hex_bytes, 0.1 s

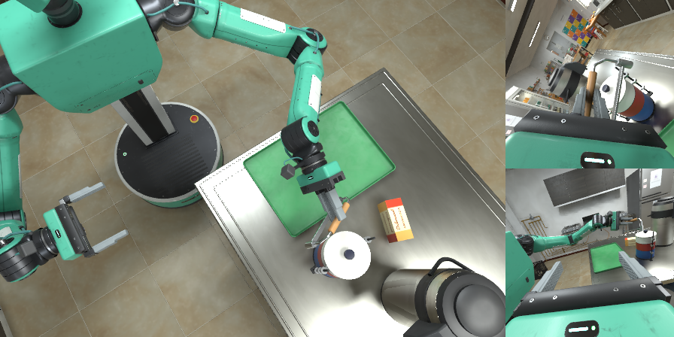R -318 743 124, 86 7 50, 50 8 -86, 110. L 196 795 121, 41 22 -88, -46 89 1, 15. Base. Camera 1085, 0 96 29, 100 0 0

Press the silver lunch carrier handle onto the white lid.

80080080080080080000081C7918858438858ACFFF800800800
